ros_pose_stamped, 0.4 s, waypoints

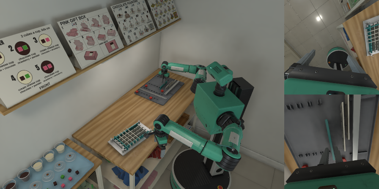R 176 -783 68, 0 1 -100, -69 72 1, 19. L 587 273 320, 0 0 -100, 0 -100 0, 110. Base. Camera 917 1061 1329, -21 -78 -59, -97 25 2
right_pose: {position: {x: 0.1759, y: -0.7829, z: 0.0679}, orientation: {x: 0.371, y: -0.929, z: -0.003, w: 0.001}}
right_gripper: {position: 0.0190}
left_pose: {position: {x: 0.5872, y: 0.2730, z: 0.3199}, orientation: {x: -1.000, y: 0.000, z: 0.001, w: 0.000}}
left_gripper: {position: 0.1100}
base: {forward: 0.0000, left: 0.0000, turn_left: 0.000}

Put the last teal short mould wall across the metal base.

right_pose: {position: {x: 0.1769, y: -0.7824, z: 0.0370}, orientation: {x: 0.371, y: -0.929, z: 0.001, w: 0.001}}
left_pose: {position: {x: 0.5870, y: 0.2732, z: 0.3200}, orientation: {x: -1.000, y: 0.000, z: 0.001, w: 0.000}}
base: {forward: 0.0000, left: -0.0001, turn_left: 0.000}
